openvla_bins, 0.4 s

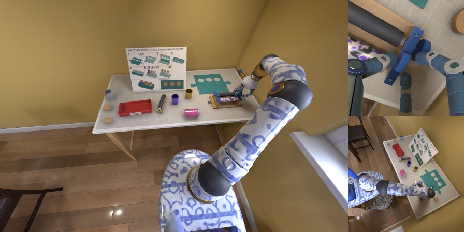R 458 -160 795, -3 40 92, 100 -7 6, 32, tips 0 -24 147, 21 12 146, -21 12 147. Base. Camera 644, 0 -58 -82

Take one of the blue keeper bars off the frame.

128 128 128 128 128 128 34 128 134 128 123 126 128 133 125 128 128 128 128
